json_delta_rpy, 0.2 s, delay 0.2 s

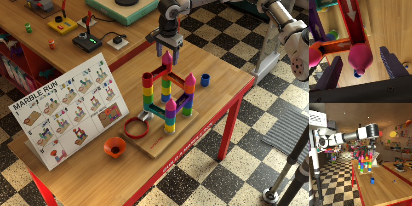R 746 39 276, 0 0 -100, 97 -23 0, 68. Base. Camera 317 968 1145, 31 -59 -74, -89 -46 0

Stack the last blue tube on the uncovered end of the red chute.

{"arm": {"position": {"x": -8.5, "y": -14.8, "z": 11.0}}}
